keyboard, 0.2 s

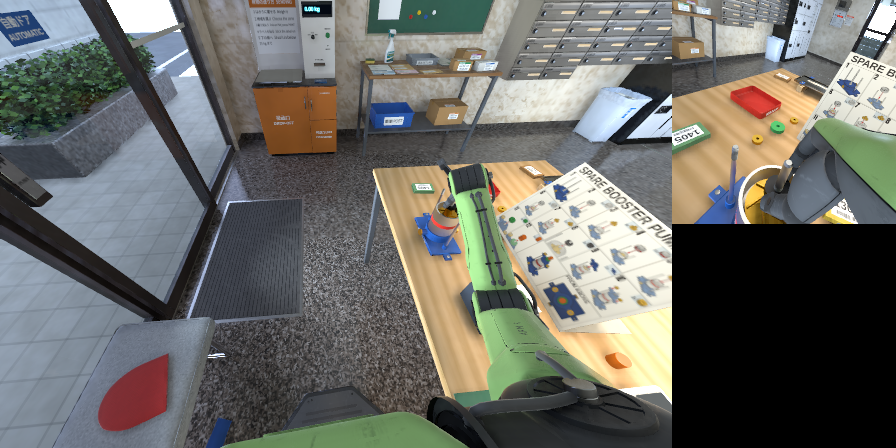R 375 497 525, -10 95 29, 94 0 35, 10, tips 24 29 124, 15 66 125, 7 44 64, -10 42 57. Base. Head -8 48. Camera 653, 0 74 67, 100 0 0

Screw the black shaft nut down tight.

> x10 index -1 0 1
